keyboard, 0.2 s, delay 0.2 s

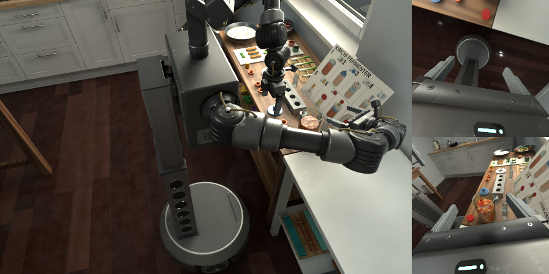R 498 851 864, -52 31 79, 83 0 55, 110. L 215 789 881, 0 100 0, 24 0 -97, 110. Base. Camera 1099, -4 74 67, 100 5 0

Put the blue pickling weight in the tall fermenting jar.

R> a7 f40 w11 L> d11 f22 w32 q7
